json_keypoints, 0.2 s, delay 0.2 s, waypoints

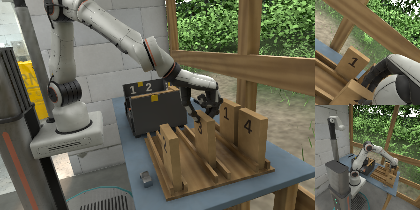R 561 -366 203, 16 0 -99, 99 -4 16, 24, tips 21 43 176, 34 89 178, 9 89 178, -14 57 88, -30 57 79. Base. Camera 264 -945 475, 22 92 -32, 96 -26 -11
{"arm": {"points": [542.1, -366.2, 321.1, 539.3, -365.6, 199.2, 582.8, -367.2, 206.1], "thumb": [21.4, 43.2, 176.4], "index": [34.0, 88.5, 177.8], "middle": [8.8, 88.7, 177.9], "ring": [-14.2, 57.0, 87.8], "little": [-30.1, 57.0, 78.6]}, "base": [0.0, 0.0, 0.000]}

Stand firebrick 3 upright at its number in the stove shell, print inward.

{"arm": {"points": [537.1, -343.8, 391.0, 542.2, -343.8, 270.2, 571.1, -345.1, 275.0], "thumb": [24.4, 76.1, 164.3], "index": [31.5, 72.2, 172.2], "middle": [7.9, 72.9, 171.1], "ring": [-14.1, 58.4, 82.0], "little": [-30.3, 58.6, 74.1]}, "base": [-0.8, 0.5, 0.001]}
